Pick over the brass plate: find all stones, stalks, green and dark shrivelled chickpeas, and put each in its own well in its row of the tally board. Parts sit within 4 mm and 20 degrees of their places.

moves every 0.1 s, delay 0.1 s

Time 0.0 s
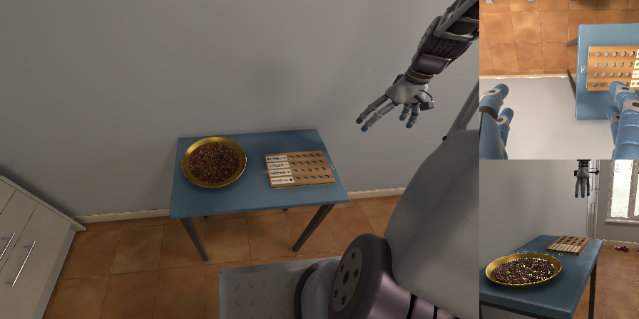C551 R616614376500600500400500491126t518426647i518574647m482574647r482426647e579491312 E494552

hold
B500500503
B500500510
B500500520
B500500531
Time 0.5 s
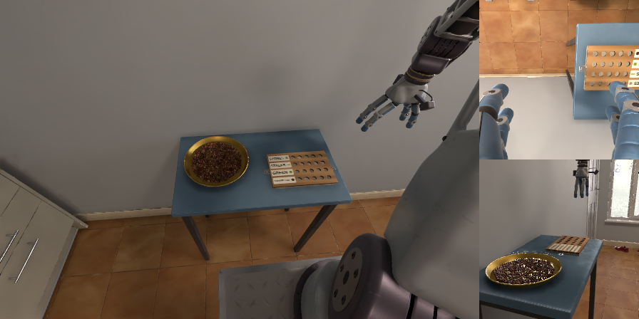C552 R613613377500600500400500490126t518426647i518574647m482574647r482426647e577490314 E494552

B500500541
B500500550
B500500557
B500500564
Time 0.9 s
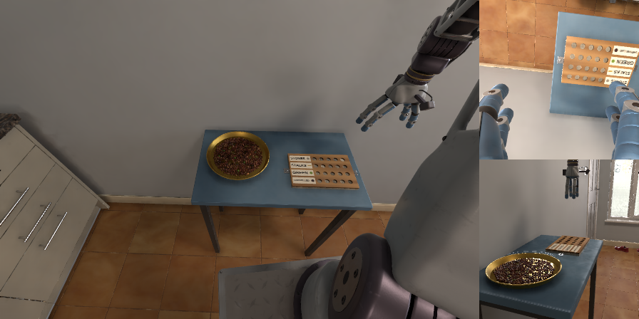C552 R612614378500600500401500487126t518426647i518574647m482574647r482426647e580491313 E494552

B500500570
B500500574
B500500577
B500500579
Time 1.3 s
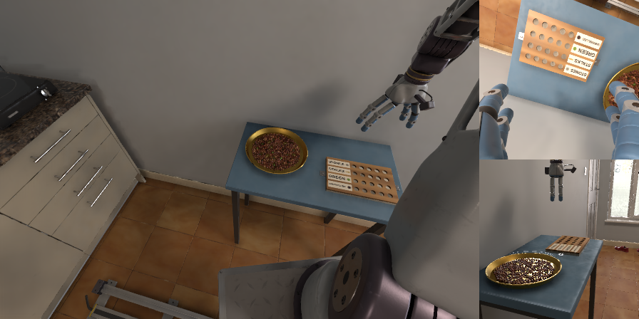C552 R609614378500600500401500488126t518426647i518574647m482574647r482426647e577491313 E494552

B500500579
B500500578
B500500575
B500500572
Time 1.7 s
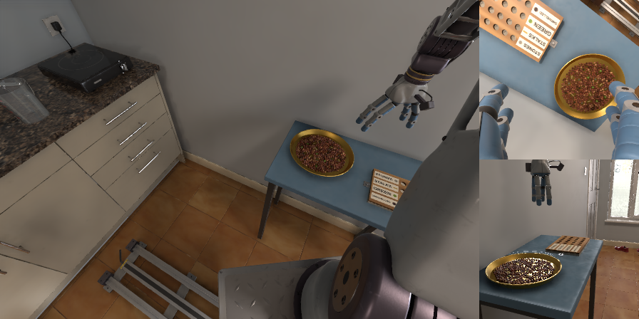C552 R617613375500600500400500490126t518426647i518574647m482574647r482426647e580490312 E494552

B500500567
B500500560
B500500553
B500500545
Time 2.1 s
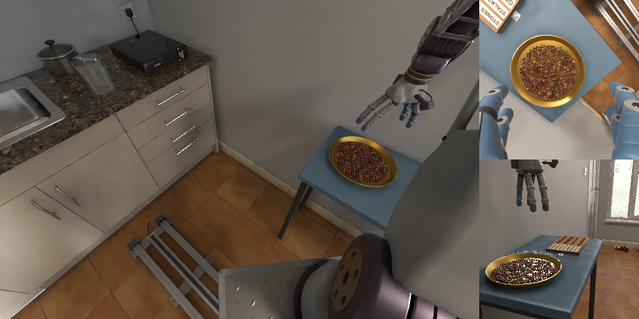C552 R612614376500600500401500488126t518426647i518574647m482574647r482426647e579491311 E494552

B500500536
B500500525
B500500515
hold
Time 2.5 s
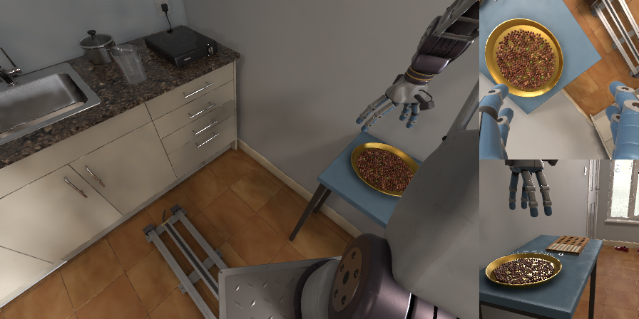C552 R617614376500600500401500490126t518426647i518574647m482574647r482426647e581491312 E494552

hold
B500500500
E491499
E469495
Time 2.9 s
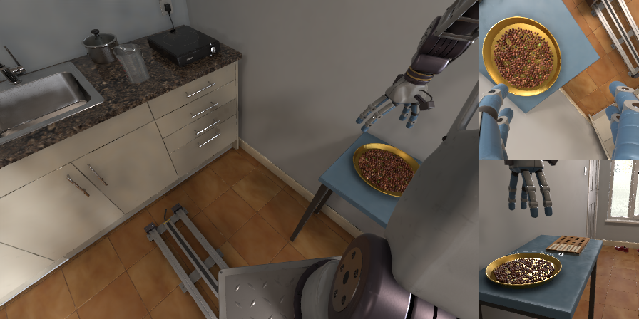C552 R617614376500600500400500490126t518426647i518574647m482574647r482426647e580491312 E494552

E437490
E404484
E377480
E361478
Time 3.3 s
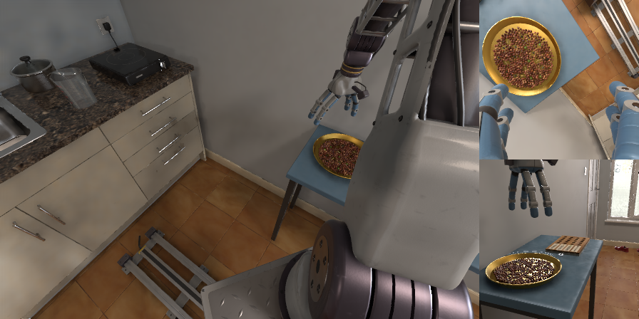C550 R581615396500600500405500469126t518426647i518574647m482574647r482426647e559492326 E478549

E358477
E367479
E389482
E421488
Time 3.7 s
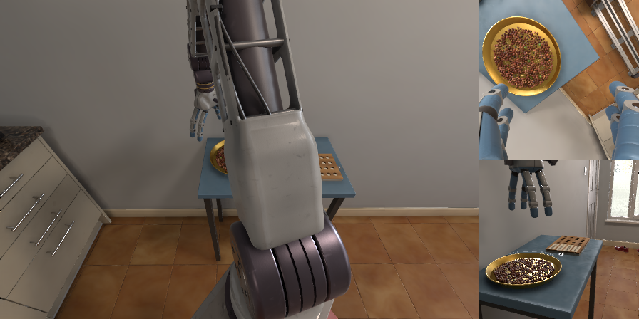C544 R472615413500600500440500420126t518426647i518574647m482574647r482426647e493492344 E443543

hold
hold
hold
hold
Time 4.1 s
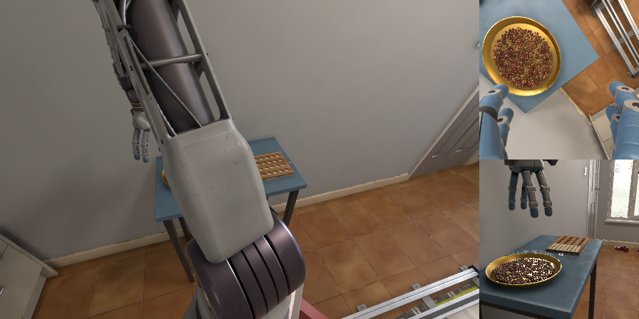C542 R425617400500600500463500407126t518426647i518574647m482574647r482426647e465494338 E432542

hold
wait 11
R500504506500505500500t500503500i500498500m500498500r500502500
R500508513501512501500t500506500i500494500m500494500r500506500
R501514518501521502500t500509500i500491500m500491500r500509500
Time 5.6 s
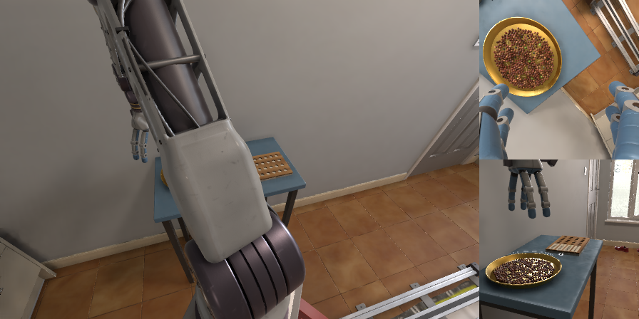C542 R424618402500600500458500409126t518428647i518572647m482572647r482428647e464494339 E431542

R501517521502529503500t500510500i500490500m500490500r500510500
R501520524503532503500t500509500i500490500m500490500r500510500
R502520523503532503500t500507500i500489500m500489500r500511500
R503521522503532502500t500505500i500489500m500489500r500511500
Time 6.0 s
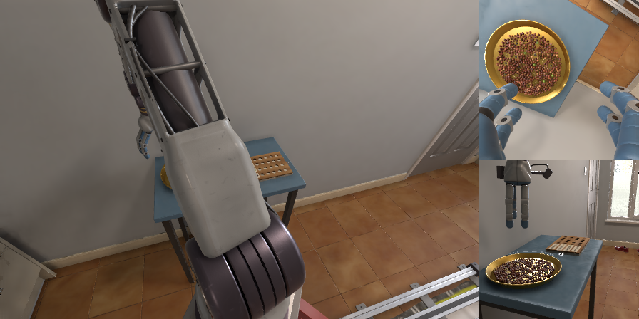C542 R425624410497600503428500431107t518439647i518561647m482561647r482439647e463500345 E431542

R503523521504532502500t500505500i500489500m500489500r500511500
R503523520504532501500t500506500i500489500m500489500r500511500
R504522518504533501500t500507500i500489495m500489495r500511495
R503523518504533501500t500508500i500489491m500489491r500511491
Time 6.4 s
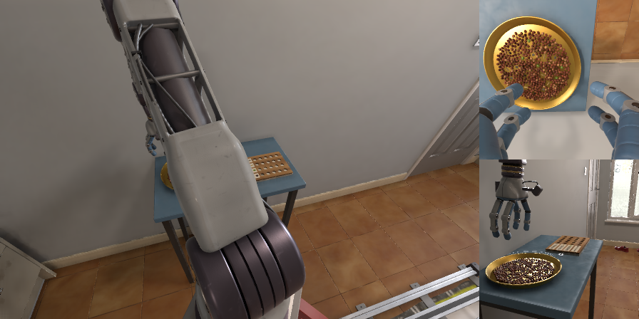C542 R426634419498600509404500473087t518446647i518548647m482548647r482452647e461508352 E431542

R504524516504532500500t500509499i500489487m500489487r500511487
R503524515504532499500t500509495i500490488m500490488r500510488
R503524513504531499500t500509492i500490492m500490492r500510492
R503524511504527499500t500509489i500490496m500490496r500510496
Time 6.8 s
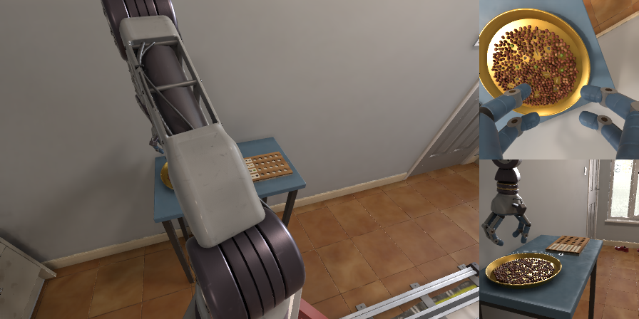C542 R428644426504599514402501522060t518457646i518533634m482533634r482467634e458516358 E431542

R502521508503521500500t500509488i500491499m500491499r500509499
R501517505502514500500t500510492i500490500m500490500r500510500
R501513503501508500500t500508496i500489500m500489500r500511500
R500507501t500507499i500489500m500489500r500511500
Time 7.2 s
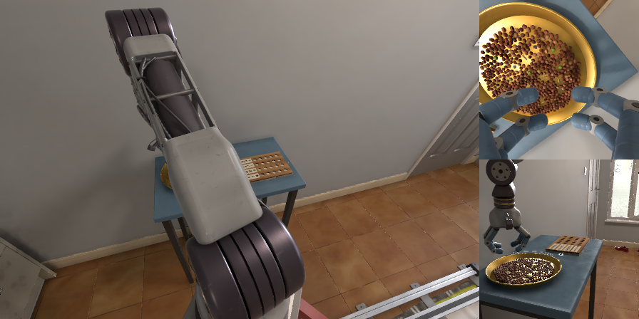C542 R429654430510598516415500553034t518471631i518521631m482521631r482479631e455525362 E431542

Rt500506500i500494500m500494500r500506500
Rt500506500i500496500m500496500r500504500
Rt500508500
Rt500509500
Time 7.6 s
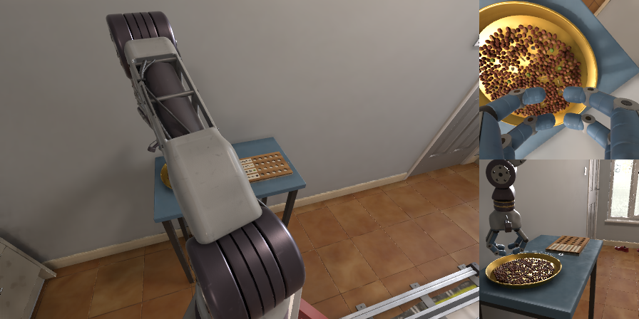C542 R429656430510598516416500554018t518478631i518512631m482512631r482488631e455526362 E431542

hold
Rt500506500
Rt500501498i500497498m500497498r500503498
Rt500501500i500500499m500500499r500500499
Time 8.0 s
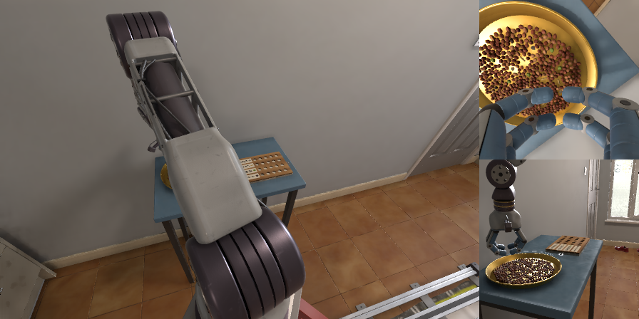C542 R429656430510598516416500554009t518487631i518512631m482512631r482488631e455526362 E431542

Rt500501500
Ri500501501m500501501r500499501
R500501500
R500508501
R500517502
R499526502
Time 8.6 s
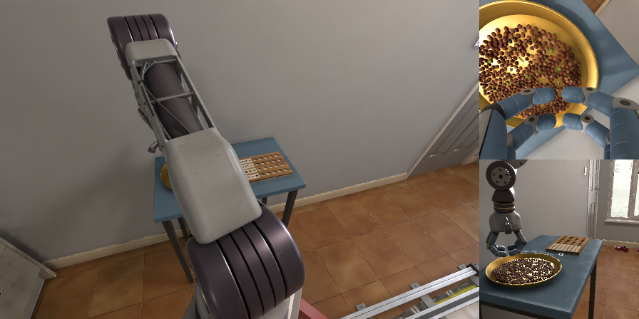C542 R429658431510598516416500554007t518488631i518511631m482511631r482489631e455527363 E431542

R499530502500500499500
R499525502
R500516501
R500508500
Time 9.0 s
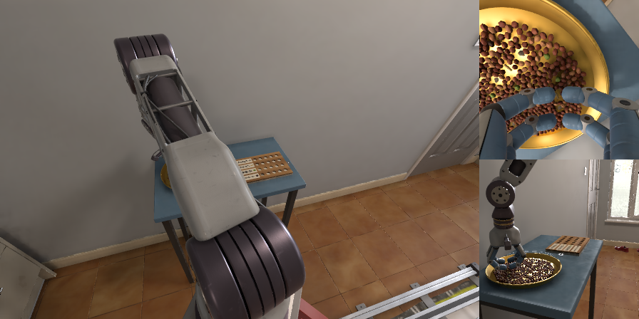C542 R429669431511598516416501554007t518488631i518511631m482511631r482489631e453536366 E431542

hold
hold
hold
R500505500
R500510499500501501500
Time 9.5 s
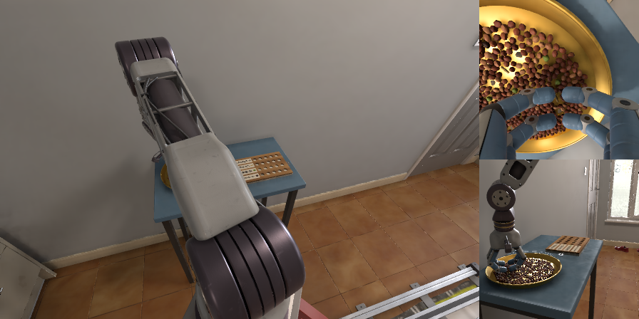C542 R429670432511598516416501554007t518488631i518511631m482511631r482489631e452537367 E431542

R500511499
R500509500
R500508500
R500506500
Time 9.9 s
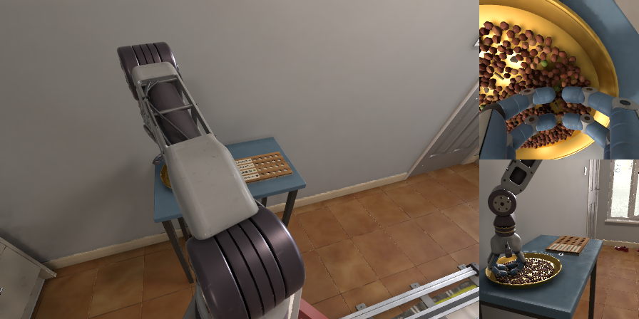C542 R429674431510598516416500555007t518488631i518511631m482511631r482489631e452540368 E431542

R500504500
R500503500
hold
R500502500i500501500
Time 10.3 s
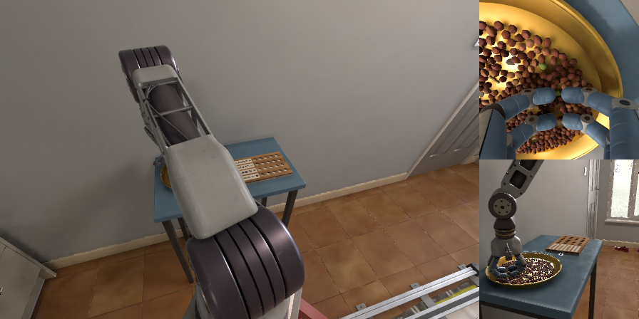C542 R429676431510598516416500555006t518489630i518511630m482511631r482489631e452542368 E431542

hold
hold
Ri500502501
Rt500499501
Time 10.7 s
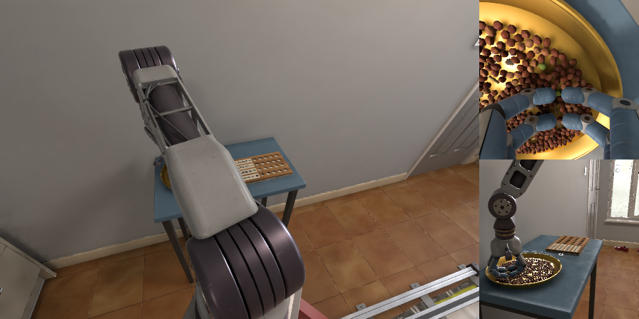C542 R429676431510598516416500555006t518489630i518511630m482511631r482489631e452542368 E431542

Ri500502502
Rt500501501i500500502m500498500r500502500
Rt500504501i500496501m500495500r500505500
Rm500495500r500505500
